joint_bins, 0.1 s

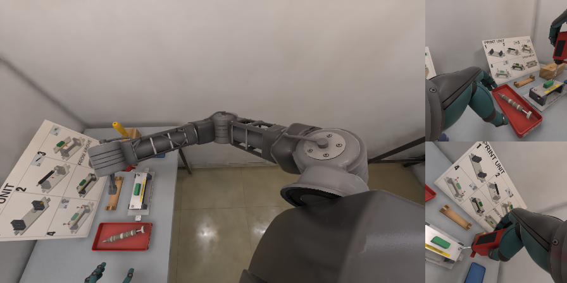R joints 50 23 -54 101 19 -88 25, 598 -88 1051, 13 -32 -94, 93 37 0, 36, tips 13 19 124, 20 70 126, 3 71 125, -13 69 122. L joints -11 64 -32 137 -11 -47 103, 411 188 963, 32 -44 -84, -94 -27 -22, 72, tips 15 -3 124, 21 -90 125, 4 -90 125, -13 -91 121. Torso joints 445. Camera 189 -59 1591, 21 -43 -88, -90 -44 0

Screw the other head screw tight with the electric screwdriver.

128 128 128 128 128 128 128 56 128 128 128 128 128 128 128 128 128 128 128 128 128 128 128 128 128 128 128 191 128 128 128 128 128 128 128 128 128 128 128 128 128
